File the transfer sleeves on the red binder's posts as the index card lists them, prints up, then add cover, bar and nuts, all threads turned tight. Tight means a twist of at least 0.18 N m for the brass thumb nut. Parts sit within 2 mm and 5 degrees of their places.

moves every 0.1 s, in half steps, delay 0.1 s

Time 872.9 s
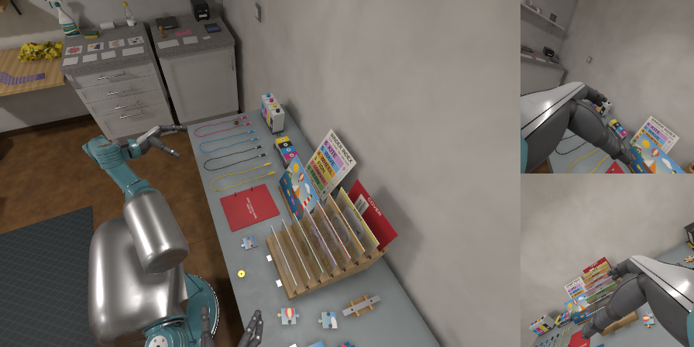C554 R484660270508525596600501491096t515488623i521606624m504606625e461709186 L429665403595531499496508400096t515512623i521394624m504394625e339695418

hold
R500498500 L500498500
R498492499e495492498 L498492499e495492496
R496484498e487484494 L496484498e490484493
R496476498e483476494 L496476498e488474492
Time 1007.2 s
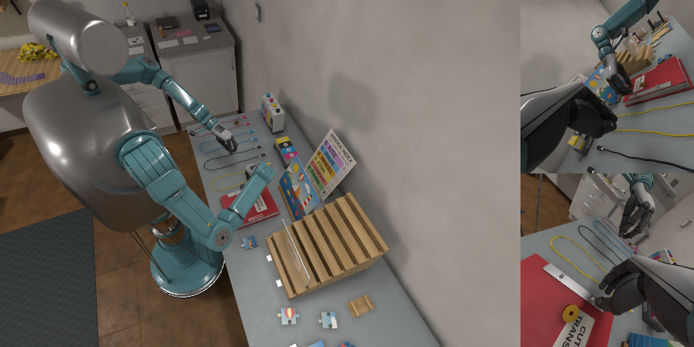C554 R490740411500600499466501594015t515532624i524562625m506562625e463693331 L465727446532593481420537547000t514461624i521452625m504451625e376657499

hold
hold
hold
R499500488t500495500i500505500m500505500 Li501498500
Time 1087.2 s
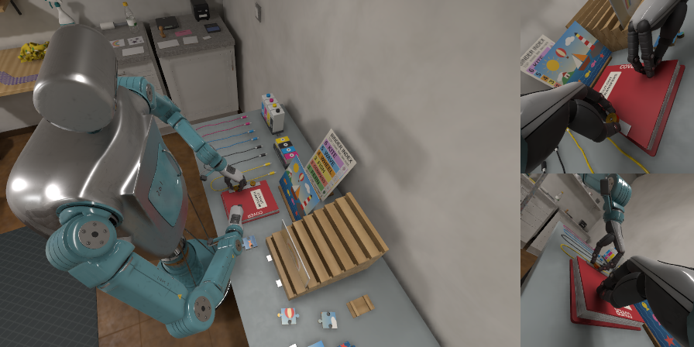C554 R476748376507586551511449585000t515548622i524552626m507552626e457681273 L471746409501600500402501520016t519468624i525436626m506439625e399682467

L499500497500506500500t495477491
hold
hold
L501502498499502502500t496483494i498512496m500507497
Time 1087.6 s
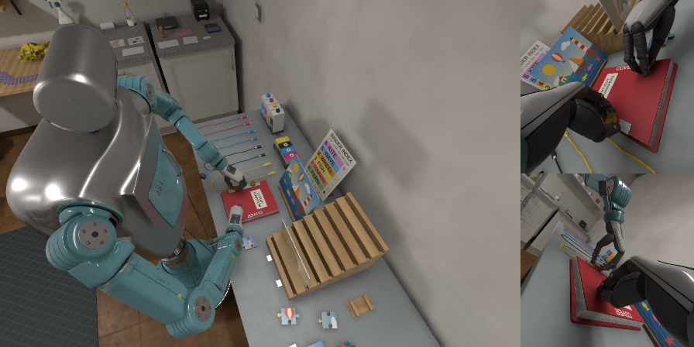C554 R476748376507586551511449585000t515548622i524552626m507552626e457681273 L471746409501600500403501523016t518468624i525436626m506439625e399681468

L501502498499504502500t499494498i499504499m500503499
L499500497500502500500t500501500i500499500m500499500
L499500497500492500500t500501500i500498500
L499502497500460500500t499501500i500498500m500498500
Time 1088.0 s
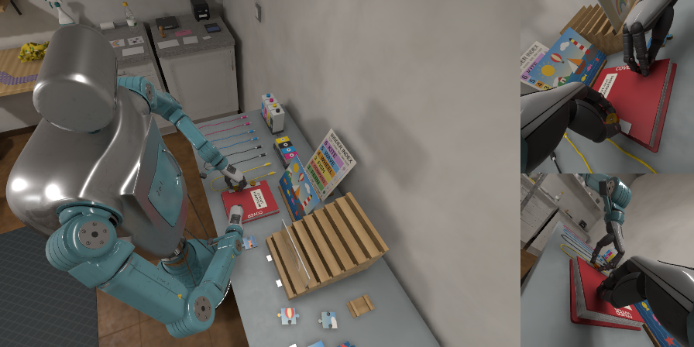C554 R476748376507586551511449585000t515548622i524552626m507552626e457681273 L471746409501600500403501524019t519470624i525434626m506438625e399682468

L501502498500428500500t499502500i500498500m500498500
L501500498500410500500t499505500i500495500m500494500e468564402
L502500501500410500500t498507500m501493500
L501500503500442500500t498505500i499498499m501494500
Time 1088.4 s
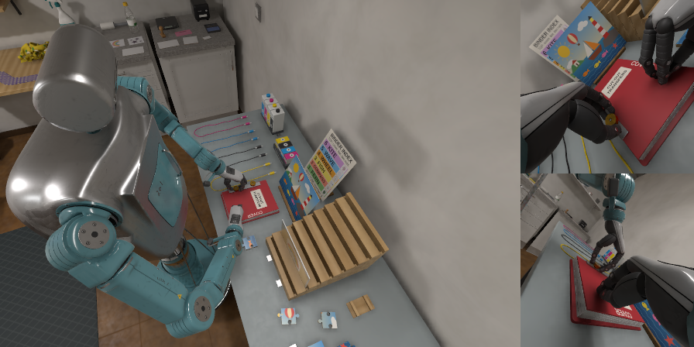C554 R476748376507586551511449585000t515548622i524552626m507552626e457681273 L471746408500600500403500475027t518474624i525430626m506433625e393693450

Lt498502500m501498500
hold
Lm500501500
L502502501500498500500
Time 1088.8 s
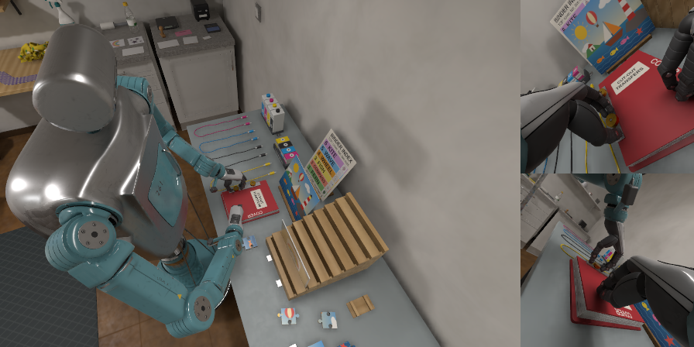C554 R476748376507586551511449585000t515548622i524552626m507552626e457681273 L471746409500600500409500459033t516477624i524430625m507429625e393695447

hold
hold
Lt499500500
Lt499498500i500502500m500503500
L500500500502500501500t500492500i500508500m500508500
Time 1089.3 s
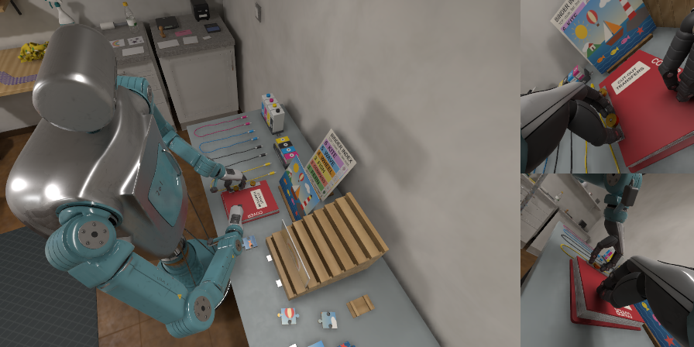C554 R476748376507586551511449585000t515548622i524552626m507552626e457681273 L471746409500600500409500458032t515477624i524430625m507430625e393695446

L497500501t500494500i500506500m500505500
L497500501500502500500t501492499m500503499
L498502499500504500500t501484495i498507498m499506497
L500502500500502500500t502475490i498513495m499512494
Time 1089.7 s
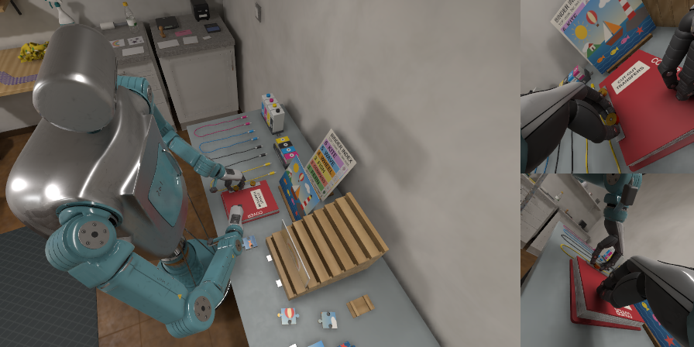C554 R476748376507586551511449585000t515548622i524552626m507552626e457681273 L471746409500600500409500459019t516469624i524434626m506435625e392695447

L500500500500498500500t502478491m499511495
Lt501483495i498511497m500509497
L501500503500502500500t501484495i498511497
L501500503500516500500
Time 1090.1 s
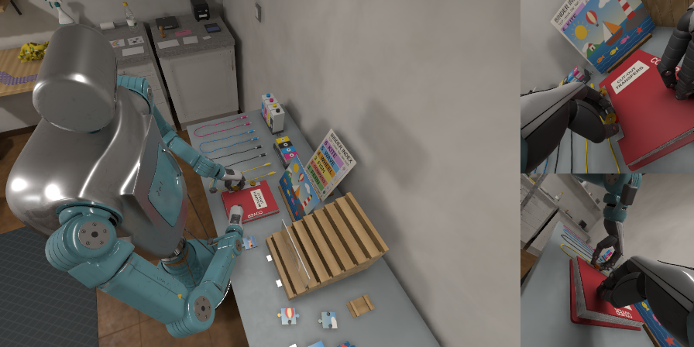C554 R476748376507586551511449585000t515548622i524552626m507552626e457681273 L471746409500600500409501459017t515468623i524435625m506437624e392695447

L499500502499528502500
L500500500499534502500t501481494i498512497m500509497
L500500500500536500500t500478492i498514496m500510496
L500500500500538500500t500476490i498515495m500511495
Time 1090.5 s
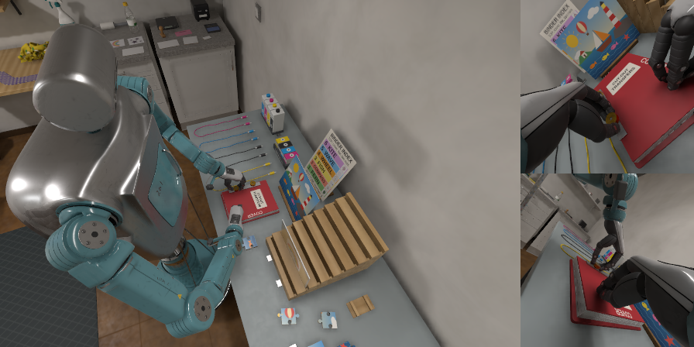C554 R476748376507586551511449585000t515548622i524552626m507552626e457681273 L471746409500600501402500480017t518468624i524434625m506438624e393691454

L503500499500538500500t499474489i498517494
L502500496500538500500
L502500496497538501500m500509496e522470543
L502500495497536501500
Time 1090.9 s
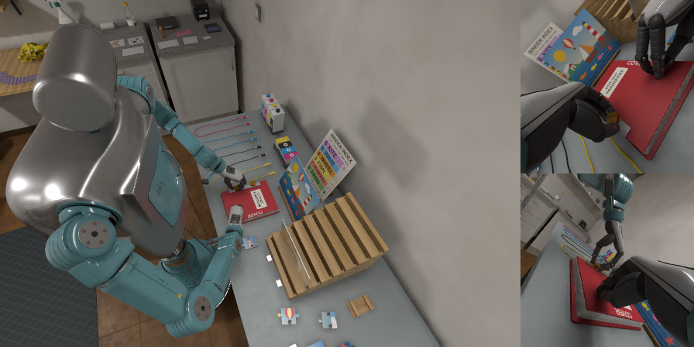C554 R476748376507586551511449585000t515548622i524552626m507552626e457681273 L471746410500600501400500506015t518467623i524434625m506440624e396685463

L501500494498532499500
L501500494498522499500t498475489m500507497
L499500493499514502500
hold
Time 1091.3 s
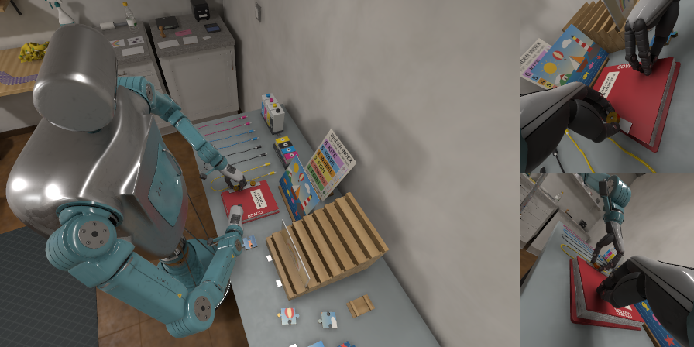C554 R476748376507586550511449585000t515548622i524552626m507552626e457681273 L471746410500600501403500522015t517467623i524434625m506440624e399682468

hold
L499500493498504499500t498481493i498513496m500506498
Lt499493498i499505499m500502499
Lt500501500i500499500m500499500
